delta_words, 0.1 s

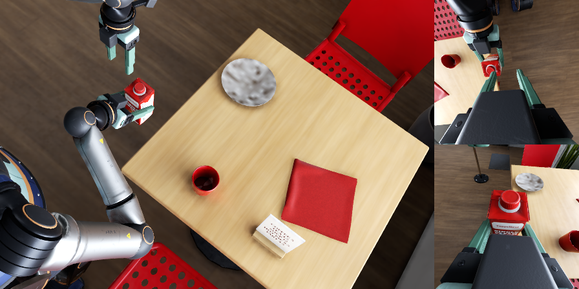R -38 994 583, 52 59 62, 77 0 -64, 56. L -86 858 605, -1 100 -1, -76 0 64, 46. Camera 1145, 15 89 43, 99 -17 0

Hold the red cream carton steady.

R left 31 away 14 ccw 2 close 6 L right 1 down 10 cw 19
